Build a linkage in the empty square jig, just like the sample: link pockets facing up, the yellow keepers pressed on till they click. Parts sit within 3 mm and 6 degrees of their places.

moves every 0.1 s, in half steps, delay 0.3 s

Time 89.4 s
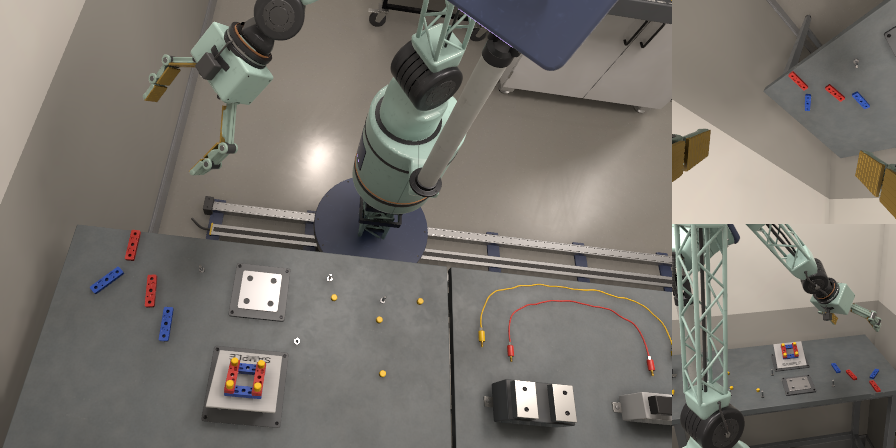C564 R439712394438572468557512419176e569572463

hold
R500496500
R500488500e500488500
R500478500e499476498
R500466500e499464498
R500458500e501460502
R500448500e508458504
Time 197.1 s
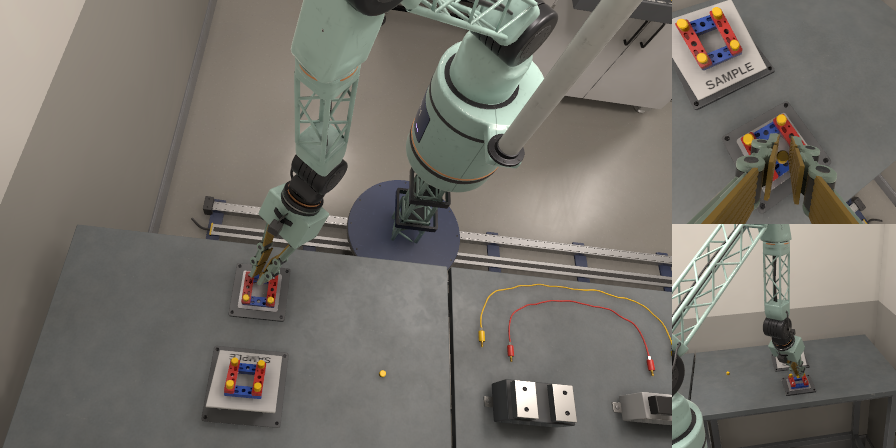C564 R482783350466587464430503572015e516591384

hold
hold
hold
hold
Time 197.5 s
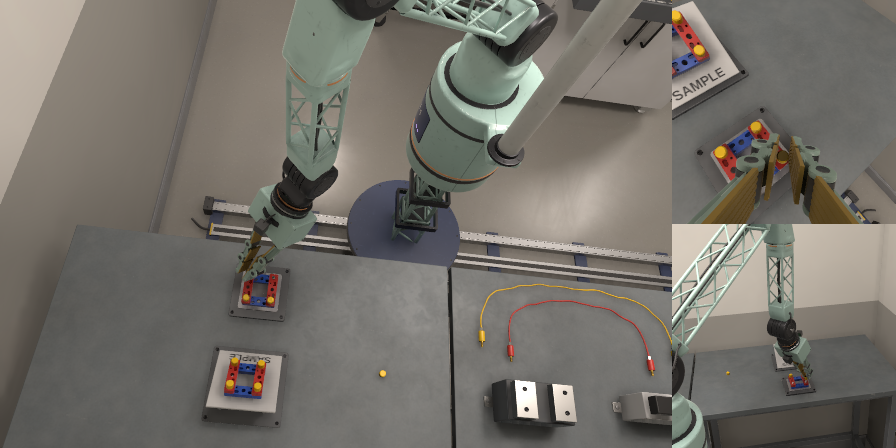C564 R476784351462587468436500577015e514593383

R500506500
R500514500
R499516498
R500516500498500501500
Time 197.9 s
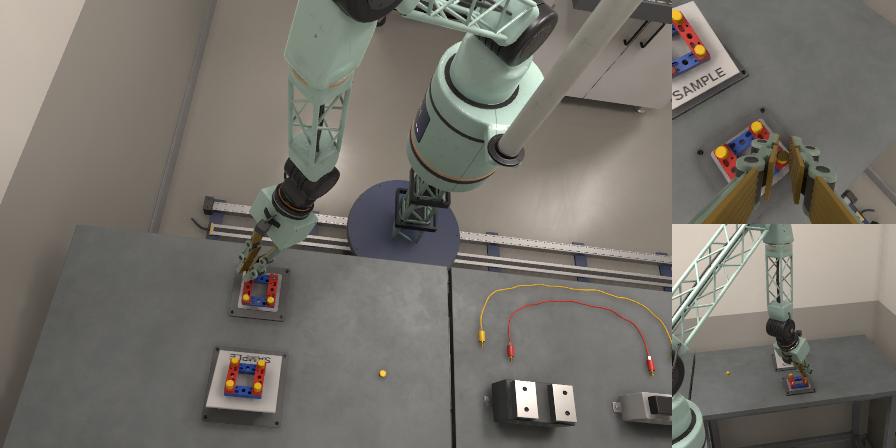C564 R477784351461587468436500577015e515593383

R500514500
R500514500
R500514500
R501516502
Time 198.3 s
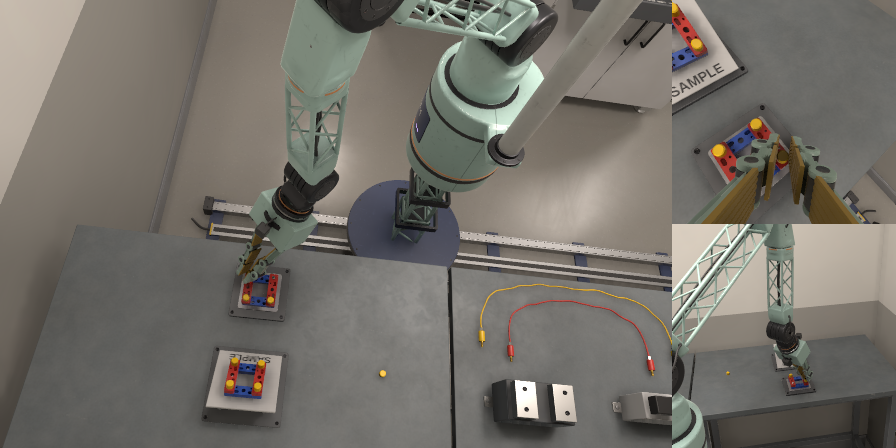C564 R477788351461586468436500577015e513596381

R500520500
R500522500
hold
R500520500
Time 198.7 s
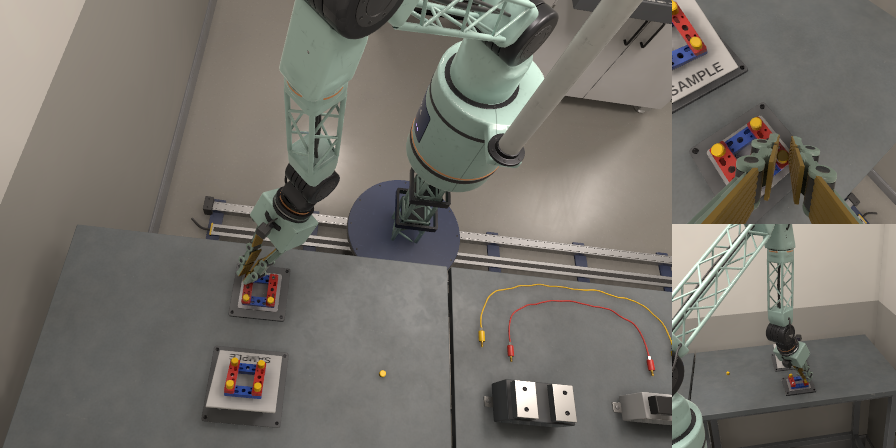C564 R477789351461586467436500577015e512598381

R500512500
R500504500
R500498500
R500496500
R500494500
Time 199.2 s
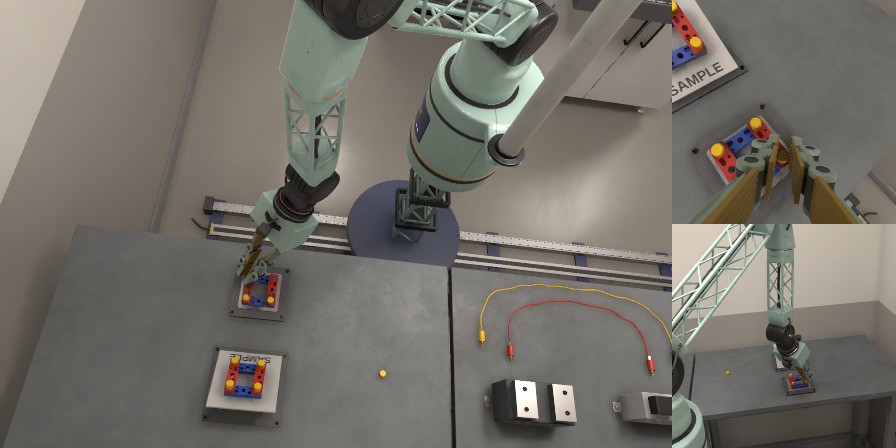C564 R477789351461586467436500577015e512599380

hold
hold
hold
R500502500
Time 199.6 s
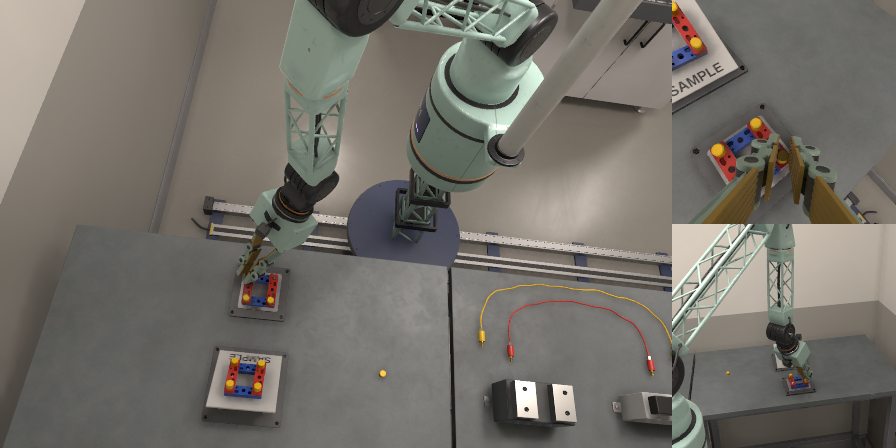C564 R477788351461586468436500577015e512598381

R500506500500500500514
hold
hold
hold
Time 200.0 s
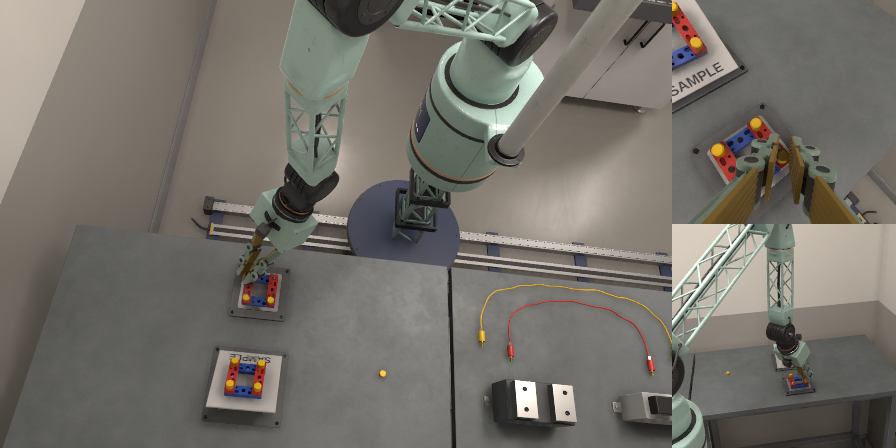C564 R477789351461586468436500577015e512598381

hold
hold
R500480500
R503462498
R522460486500496500500
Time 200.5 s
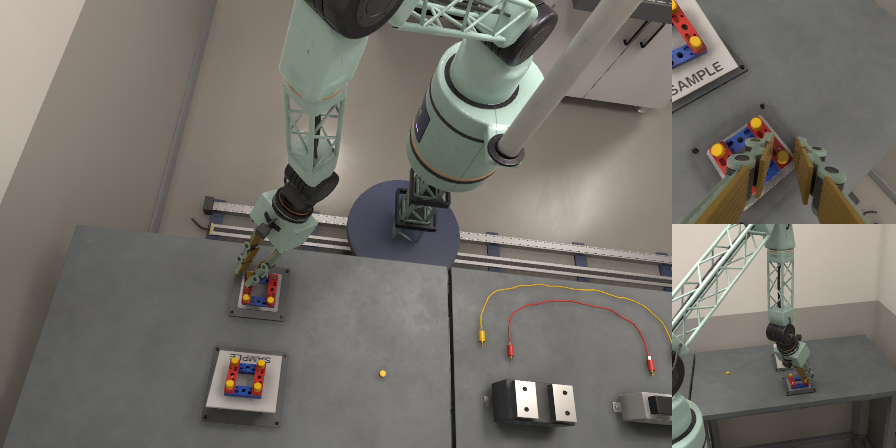C564 R477789351461586468436500577029e512598381

R543476470500490500500
R568492454500486500500
R583496445500482500500
R589500438498480501500
